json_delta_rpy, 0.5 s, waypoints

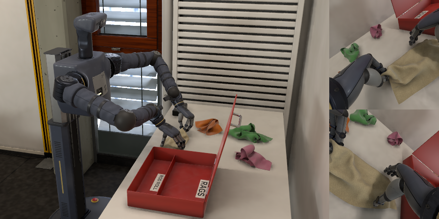R 489 48 832, 2 4 -100, 100 5 2, 94, tips 15 -8 124, 21 101 125, 4 101 125, -13 102 121, -28 101 104. L 498 224 842, -2 -26 -97, -97 24 -5, 0, tips 15 -37 124, 21 -51 126, 2 -47 125, -12 -46 122, -27 -49 109. Base. Camera 1031 -1624 1747, -31 87 -38, 94 33 0

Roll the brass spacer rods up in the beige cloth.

{"right": {"position": {"x": 0.9, "y": -0.6, "z": -18.4}, "thumb": {"thumb_x": 0.0, "thumb_y": 0.0, "thumb_z": 0.2}, "index": {"index_x": -0.1, "index_y": 0.6, "index_z": -0.4}, "middle": {"middle_x": 0.1, "middle_y": 0.7, "middle_z": 0.7}, "ring": {"ring_x": 0.1, "ring_y": -0.4, "ring_z": -0.2}}, "left": {"position": {"x": -0.2, "y": 0.2, "z": 0.2}, "thumb": {"thumb_x": 3.0, "thumb_y": -28.3, "thumb_z": -12.7}, "index": {"index_x": -1.3, "index_y": 17.9, "index_z": -8.0}, "middle": {"middle_x": 2.9, "middle_y": 7.6, "middle_z": -4.9}, "ring": {"ring_x": 0.0, "ring_y": -0.1, "ring_z": 0.1}, "little": {"little_x": 0.4, "little_y": -0.6, "little_z": -0.2}}}
